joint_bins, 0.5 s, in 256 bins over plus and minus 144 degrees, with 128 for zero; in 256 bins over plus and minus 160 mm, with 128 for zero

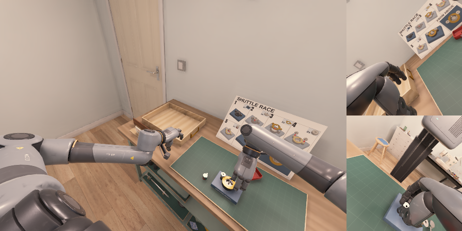R joints 71 29 -71 68 110 -101 -118, 529 -61 876, 0 -1 -100, -99 16 0, 9, tips 19 41 119, 25 61 123, 6 72 125, -13 40 65. L joints 10 84 -42 125 2 -36 74, 549 280 925, 34 4 -94, -92 21 -33, 69, tips 16 -4 124, 27 -89 125, 6 -89 125, -13 -40 67. Torso joints 669. Camera 126 44 1441, 71 41 -57, 50 -87 0

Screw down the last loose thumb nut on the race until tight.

128 128 128 130 128 129 130 38 127 123 129 128 128 129 128 125 128 128 128 129 128 128 128 128 128 128 128 184 128 128 128 128 128 128 128 128 128 128 128 128 128
